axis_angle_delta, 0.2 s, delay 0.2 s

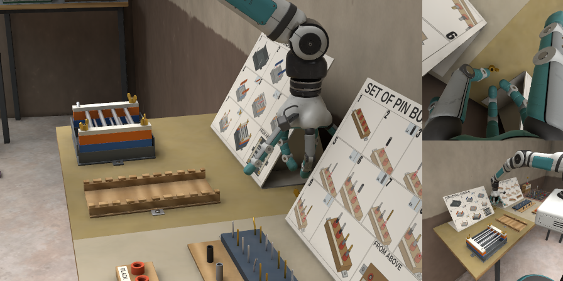R 717 -261 72, -1 1 -100, 26 97 0, 28, tips 0 -22 146, 112 -36 130, 13 18 147, -13 18 147, -112 -37 129. Base. Camera 90 -1390 578, 34 88 -33, 93 -36 -1

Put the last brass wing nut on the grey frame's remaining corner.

position: 0.0 0.1 -2.0; rotation: -0.23 -0.96 0.14 0.3; gripper: 2.7; thumb: 0.0 0.0 0.0; index: 0.2 -0.1 -0.2; middle: 0.0 0.0 0.0; ring: 0.0 0.0 0.0; little: 0.0 0.0 0.0
base: 0.0 0.0 0.0
